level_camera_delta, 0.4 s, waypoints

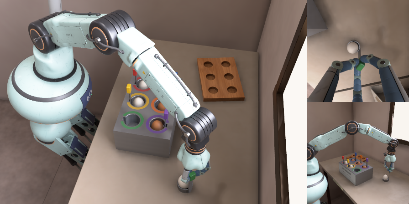R 113 969 554, 0 100 1, 50 1 -87, 11, tips 0 -5 145, 15 7 146, -17 8 146. Base. Camera 1088, 0 75 66, 100 1 0

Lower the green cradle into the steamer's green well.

R500499500500500500489t500513492i479491489m520490489 B500500500
